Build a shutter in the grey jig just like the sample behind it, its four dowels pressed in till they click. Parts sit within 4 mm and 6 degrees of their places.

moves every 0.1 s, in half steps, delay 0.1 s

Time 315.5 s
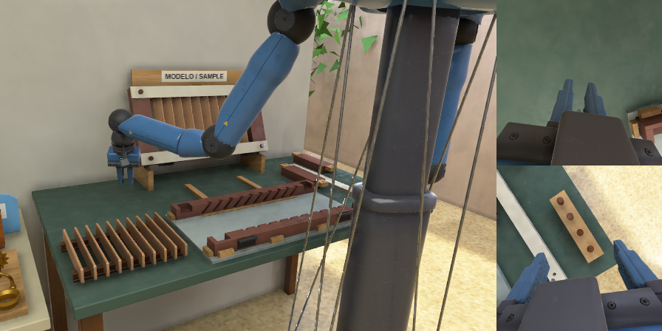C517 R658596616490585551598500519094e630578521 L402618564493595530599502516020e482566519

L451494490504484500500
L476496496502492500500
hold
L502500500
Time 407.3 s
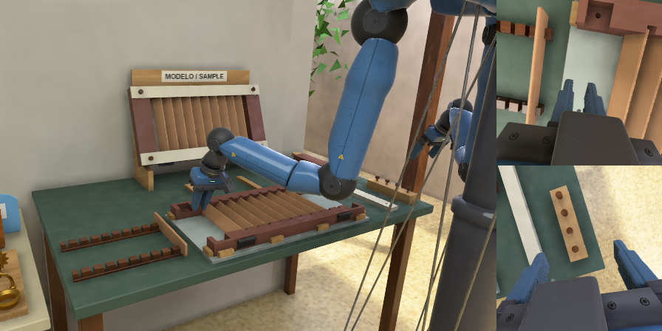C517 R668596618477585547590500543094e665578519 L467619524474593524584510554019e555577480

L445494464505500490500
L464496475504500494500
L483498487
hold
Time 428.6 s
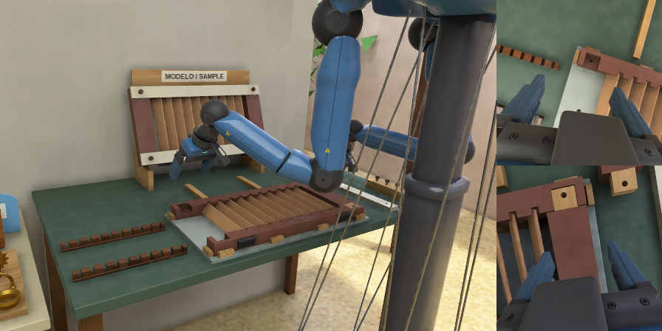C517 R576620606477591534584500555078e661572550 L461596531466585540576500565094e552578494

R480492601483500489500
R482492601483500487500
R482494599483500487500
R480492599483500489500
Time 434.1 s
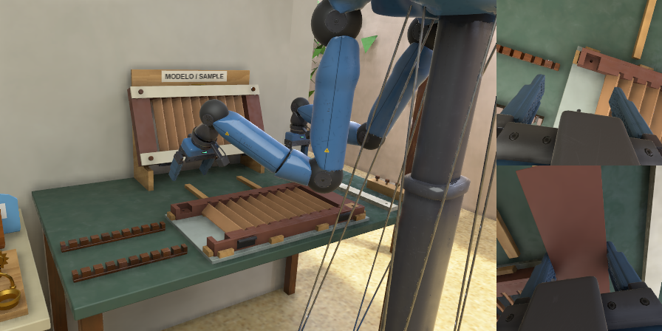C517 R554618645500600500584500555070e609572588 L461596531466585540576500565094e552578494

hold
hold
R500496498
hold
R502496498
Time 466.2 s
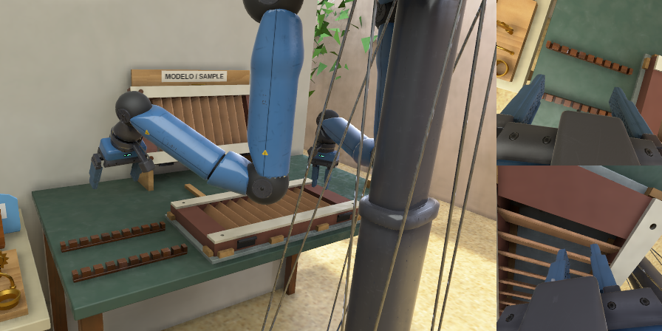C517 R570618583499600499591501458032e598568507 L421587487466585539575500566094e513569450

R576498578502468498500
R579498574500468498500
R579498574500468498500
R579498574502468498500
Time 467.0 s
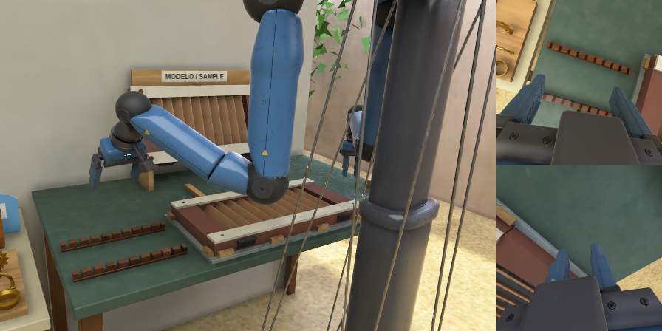C517 R605617616499600499600501506032e594568536 L421587487466585539575500566094e513569450

R579498574502468498500
R579496574500468498500
R579496574500468500500
R579496574502468500500
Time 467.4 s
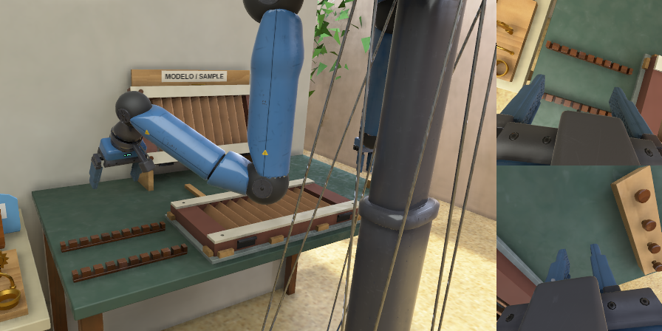C517 R622617633500600499595501530032e601563554 L421587487466585539575500566094e513569450

R575496572502468498500
R569496565502472498500
R554496550502478500500
R536498533500484500500
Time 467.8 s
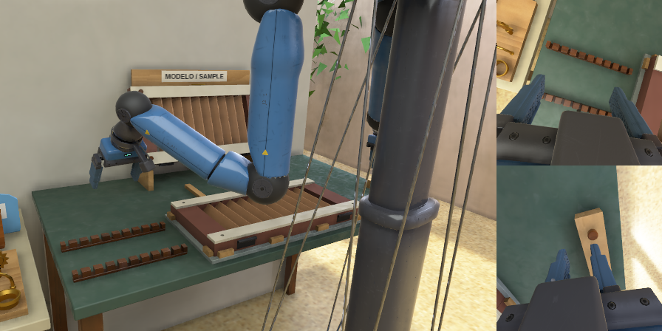C517 R638617647500600500586501550032e610552571 L421587487466585539575500566094e513569450

R517498517
R504498506502498498500
hold
hold
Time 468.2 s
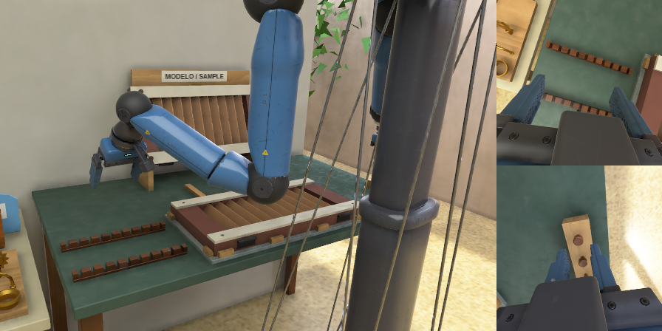C517 R642617651500600500583500555032e614547577 L421587487466585539575500566094e513569450

R500514500
R500530500
R498538498
R498542498
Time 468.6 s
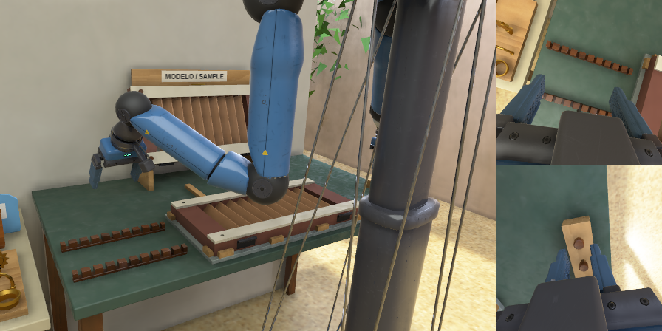C517 R641621650500600500583500555032e614547577 L421587487466585539575500566094e513569450

R500538500
R500530500
R500516500
hold
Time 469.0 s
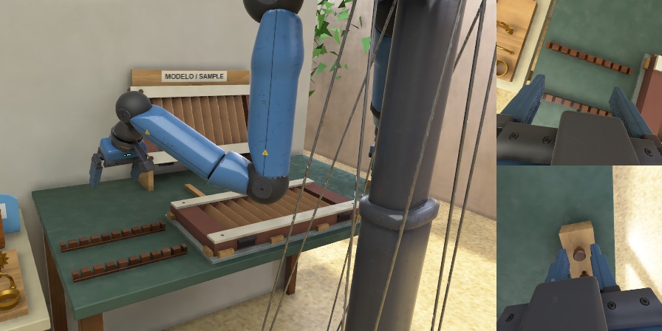C517 R641629650500600500583500555032e615544579 L421587487466585539575500566094e513569450

hold
R500498498500500500468
hold
R500500500
hold
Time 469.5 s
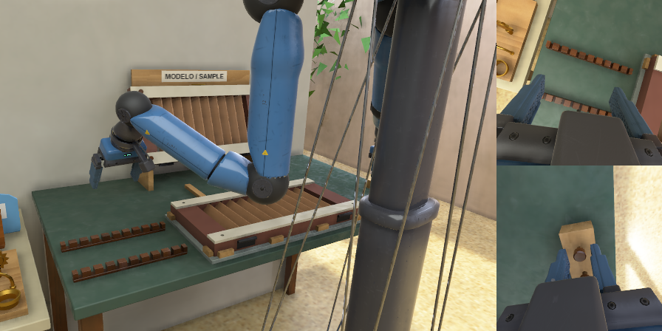C517 R641629650500600500583500555032e615544579 L421587487466585539575500566094e513569450

hold
hold
hold
hold
R500478500
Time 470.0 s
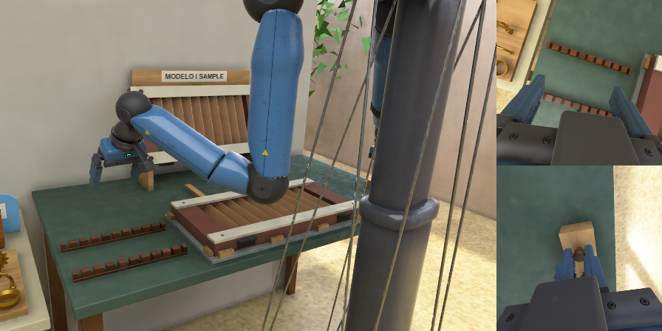C517 R641629650500600500583500555017e615544580 L421587487466585539575500566094e513569450

R500456500
R500442498
R496436498
R475440486
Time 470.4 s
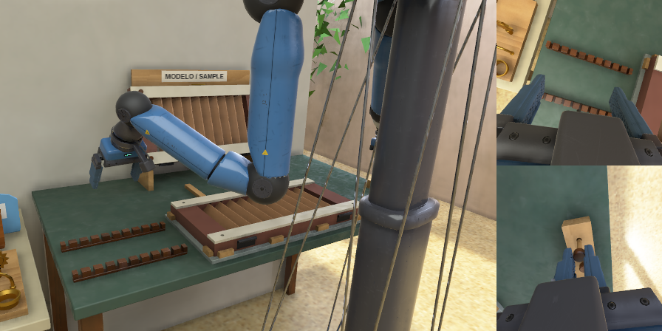C517 R641619650500600500583500555017e614547577 L421587487466585539575500566094e513569450

R452452474
R429474462
R411492453
R406500449
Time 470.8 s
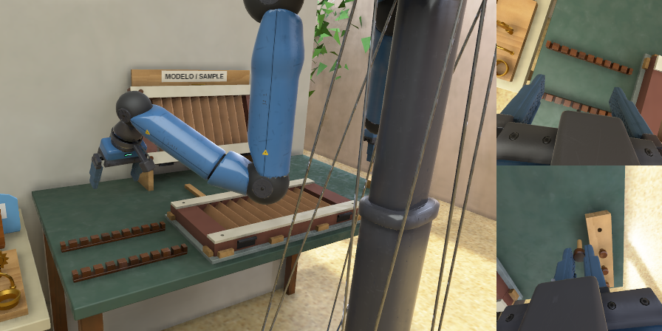C517 R629610644500600500583499555017e607554569 L421587487465585539575500566094e513569450

R404502448
R406502451
R406502451
R406502451
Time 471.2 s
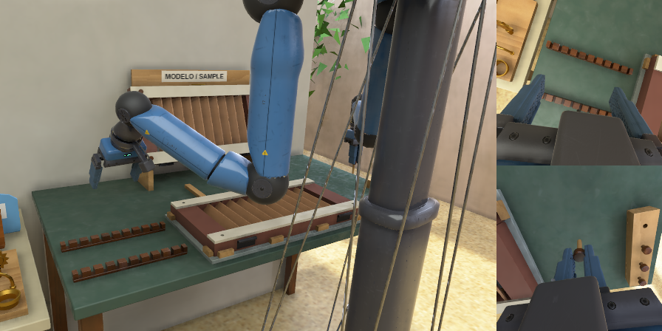C517 R608610633501600500583499555017e598562556 L421587487466585539575500566094e513569450

R406502451
R406500449
R406500449
R406500451
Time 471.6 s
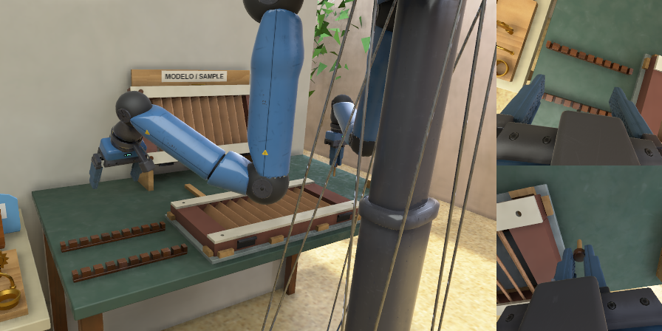C517 R587610622501600500583499555017e592566544 L421587487465585539575500566094e513569450

R406502451
R406502451
R406500451
R406500451
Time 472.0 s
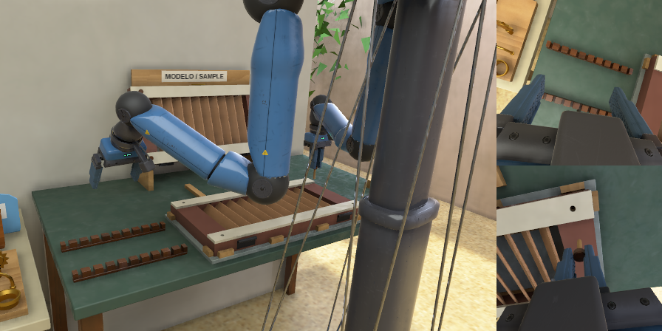C517 R565610611501600500583499555017e588568536 L421587487465585539575500566094e513569450

R405500453
R406502451
R406502451
R406500451
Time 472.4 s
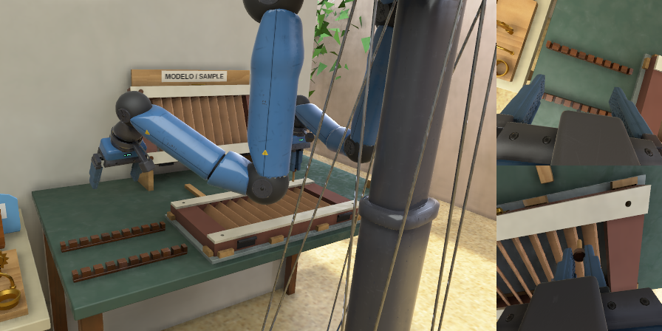C517 R544610600501600500583499555017e585568533 L421587487465585539575500566094e513569450

R406500451
R406500451
R405500453
R403500452
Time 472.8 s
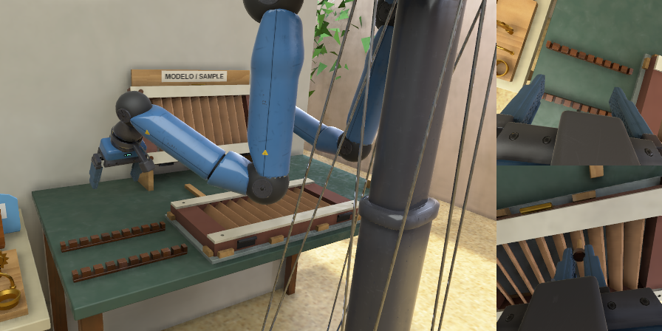C517 R524610589501600500583499555017e580568533 L421587487465585539575500566094e513569450

R404500450
R406500451
R406500451
R404500450
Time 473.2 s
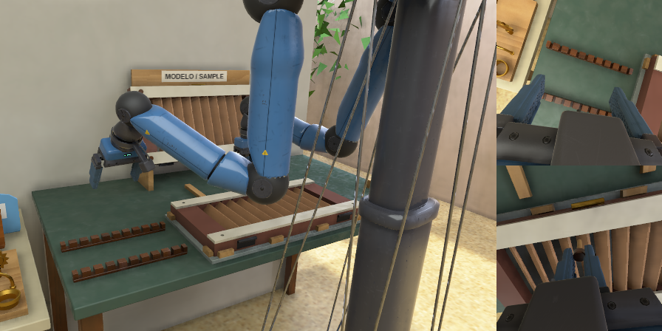C517 R503610578501600500583499555017e571565535 L421587487465585539575500566094e513569450

R403500452
R403498452
R406498451
R406500451
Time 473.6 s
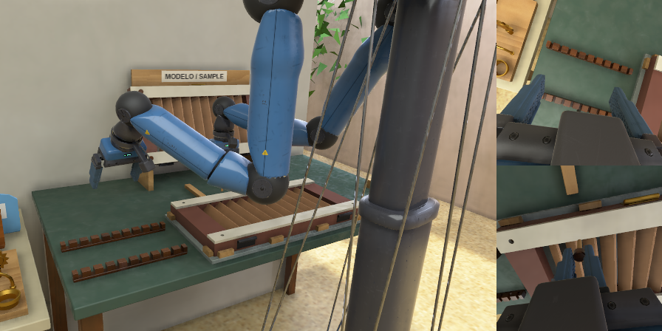C517 R481610567501600500583500555017e556560536 L421587487465585539575500566094e513569450

R408500451
R409498453
R417500458
R440508469
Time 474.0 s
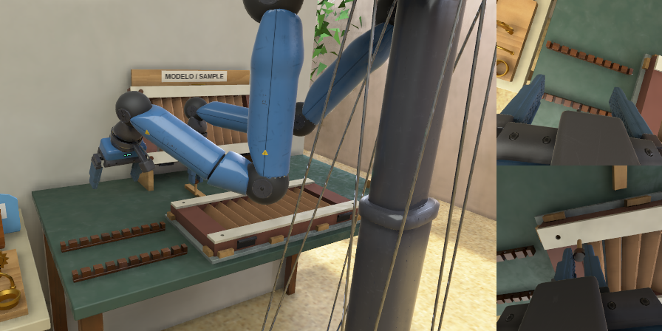C517 R461611556501600500583499555017e540551535 L421587487465585539575500566094e513569450

R465514483
R485510493
hold
hold
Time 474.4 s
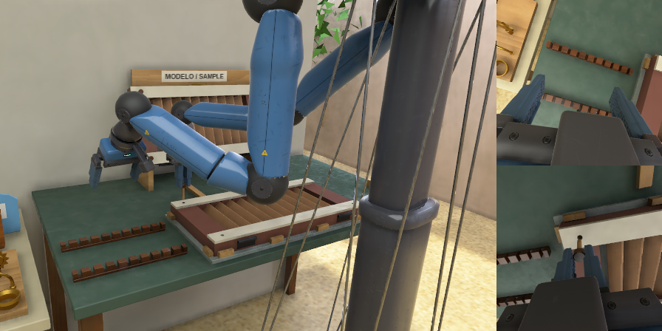C517 R454613552500600500583500555017e531544535 L421587487466585539575500566094e513569450

hold
R502508502
R502516502
R500520502502500502500
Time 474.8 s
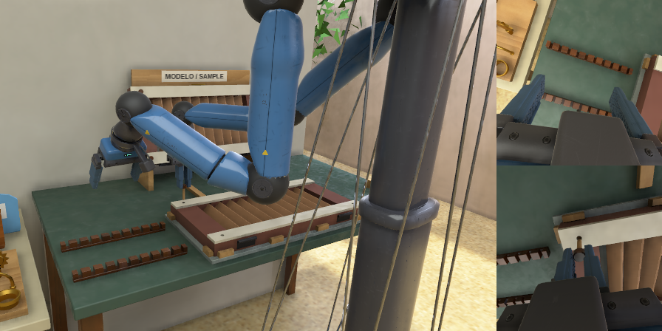C517 R454614553500600500583500555017e532544535 L421587487466585539575500566094e513569450

R500520500
R502518498
R502518500
R500516500
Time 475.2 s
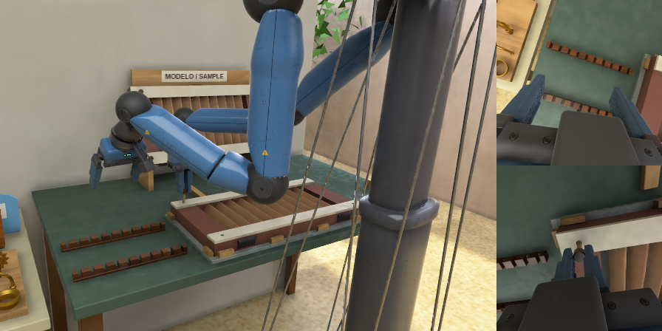C517 R454618553499600501583501555017e532544535 L421587487466585539575500566094e513569450

R500516500500500500511
hold
hold
hold
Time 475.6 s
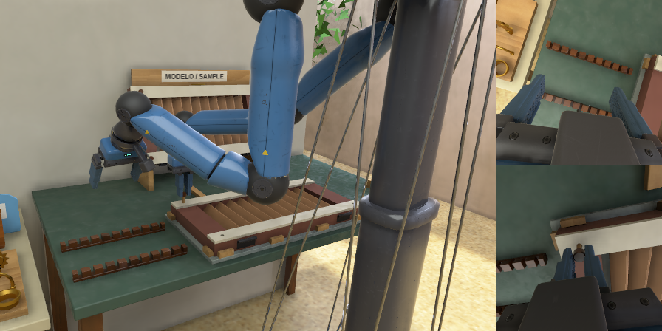C517 R454621553499600501583501555025e531544535 L421587487466585539575500566094e513569450

R500498500
R500484500498500498500
R500474500
R500480500
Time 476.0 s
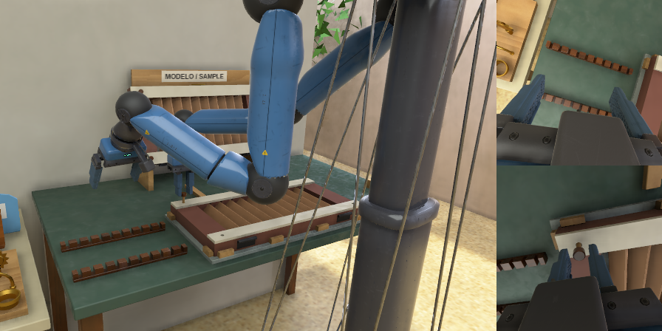C517 R454619553500600500583500555028e531544535 L421587487466585539575500566094e513569450

hold
hold
R500500500500500500472
hold
hold
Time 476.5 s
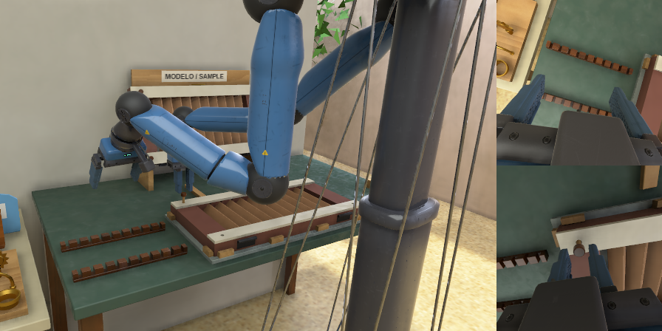C517 R454617553500600500583500555028e531544535 L421587487466585539575500566094e513569450

hold
hold
hold
R500502500
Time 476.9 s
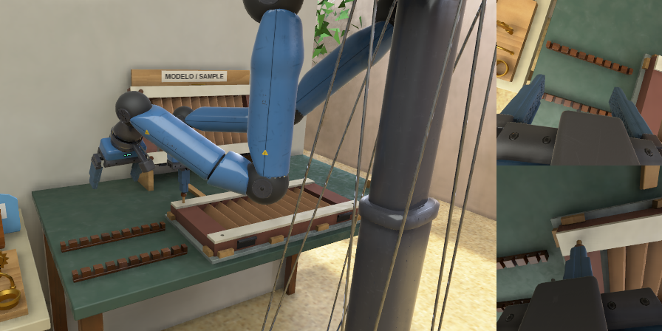C517 R454617553500600500583500555000e531544535 L421587487466585539575500566094e513569450

R500510500
R500518498
R500522498
R502526500
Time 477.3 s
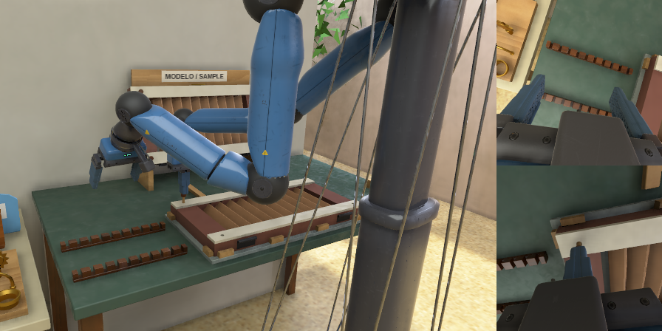C517 R454619553500600500583500555000e530543535 L421587487466585539575500566094e513569450

R502528500
R504532500
R502524500
hold
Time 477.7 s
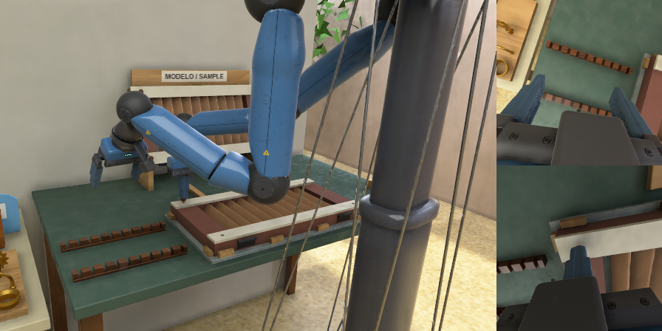C517 R454623552499600500583500555000e529541535 L422587486465585539575500566094e513569450

hold
hold
R502518500
R502526500
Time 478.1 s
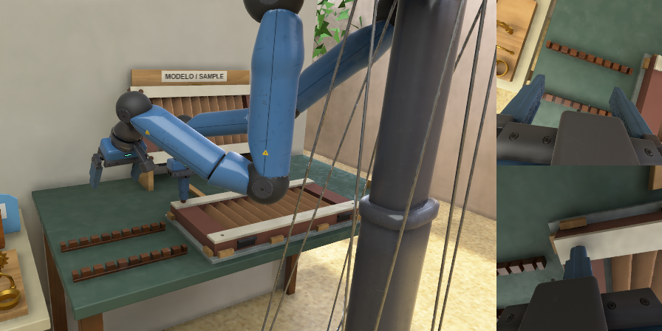C517 R454624553500600500583500555000e528541535 L421587487465585539575500566094e513569450

R502526500
hold
hold
hold
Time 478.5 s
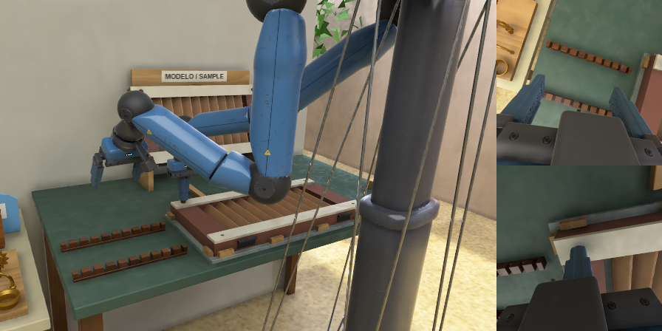C517 R454624553499600500583500555000e527539536 L422587486465585540575500566094e514569450

R504512500
R504500500500500500528
R502496500
hold
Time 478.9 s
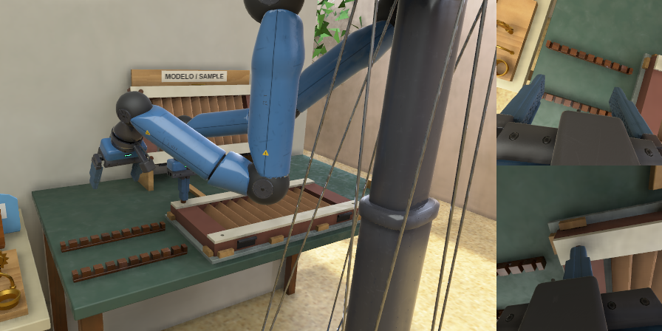C517 R454624553500600500583500555000e529542535 L421587487466585539575500566094e513569450

hold
hold
hold
R500502500
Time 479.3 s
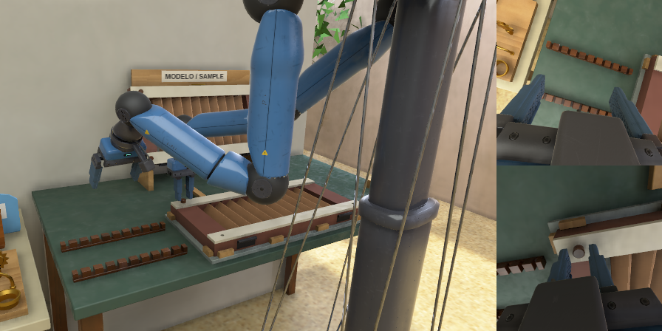C517 R454624553500600500583500555028e529542535 L421587487465585539575500566094e513569450

R500510500
R500516500
hold
R500500500
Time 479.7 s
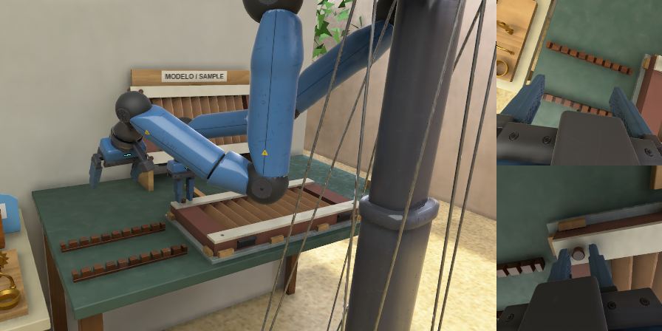C517 R454626553500600500583500555028e528541535 L421587487466585539575500566094e513569450

hold
R500500500500500500472
hold
hold
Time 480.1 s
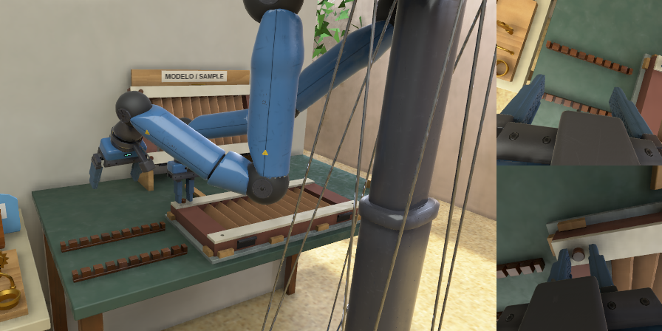C517 R454626553500600500583500555028e528541535 L421587487466585539575500566094e513569450

hold
hold
hold
hold
hold
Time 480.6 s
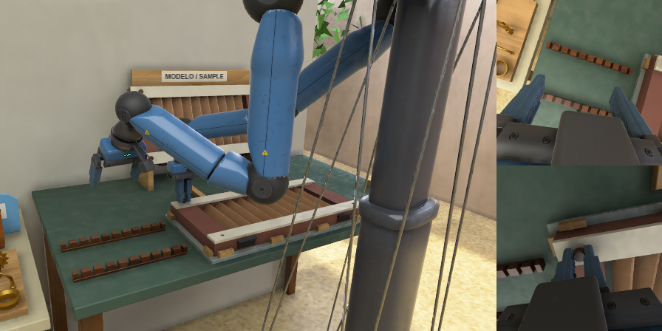C517 R454626552500600500583500555017e528541535 L421587487466585539575500566094e513569450

R502496500
R502494500
hold
R500494500
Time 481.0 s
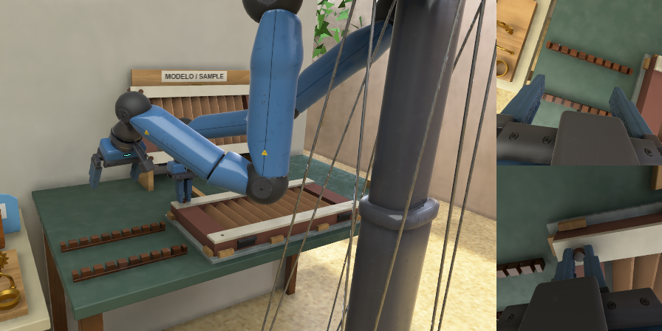C517 R454626552500600500583500555017e529541535 L421587487466585539575500566094e513569450

hold
hold
R500500500
R500504500500500500516
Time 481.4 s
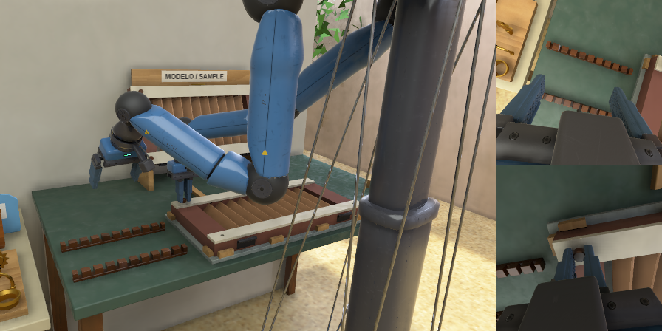C517 R454626552500600500583500555017e528541535 L421587487466585539575500566094e513569450

hold
hold
hold
R502498500
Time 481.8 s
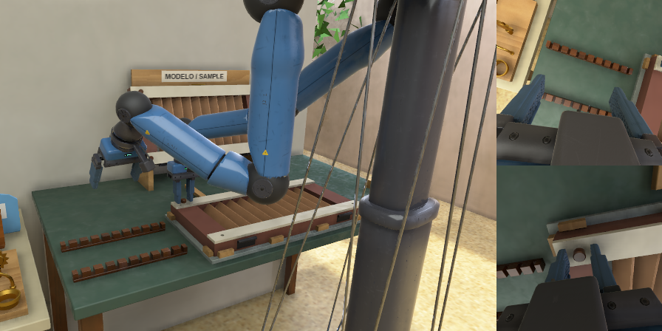C517 R454626553500600500584500555033e528540536 L421587487466585539575500566094e513569450

R502476500
R506454502
R529454512
R558466525
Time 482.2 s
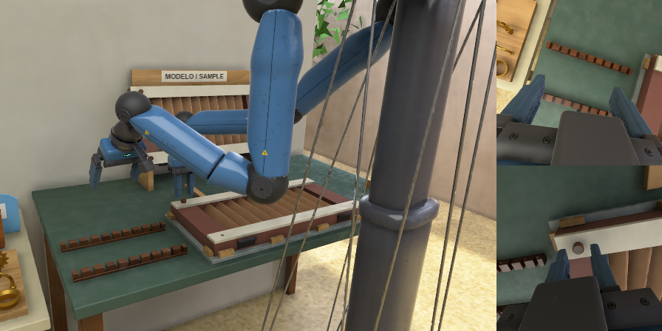C517 R455620553499600500583500555033e531544535 L421587487466585539575500566094e513569450

R581484536
R593496543
R599502544
R599502544
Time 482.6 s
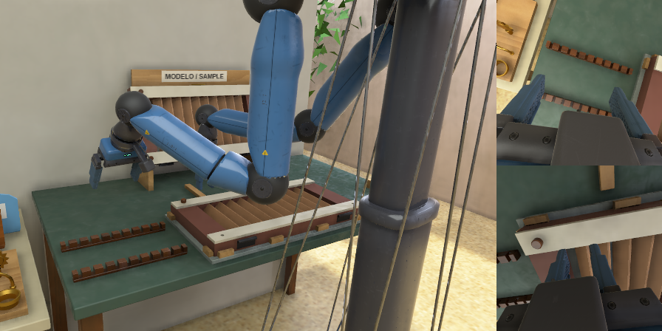C517 R473616561499600500583501555033e547556535 L421587487466585539575500566094e513569450

R599502544
R599500544
R597502544
R597502544
